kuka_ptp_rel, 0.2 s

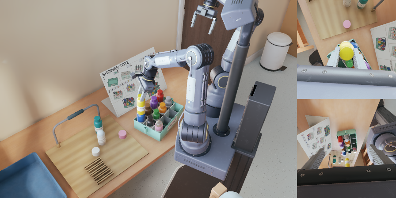R joints -27 -10 -60 81 -4 101 -112, 279 -443 470, 8 38 -92, -98 21 0, 110. L joints -76 40 -53 108 -4 50 75, 409 59 296, 21 21 -96, 72 -70 1, 32. Torso joints 593. Base. Camera -168 1067 1412, 33 -63 -70, -89 -46 0

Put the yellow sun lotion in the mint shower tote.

L: PTP_REL {A1 -8.64, A2 0.75, A3 -0.16, A4 1.68, A5 1.68, A6 3.45, A7 8.66}
L: GRIP(20.7)
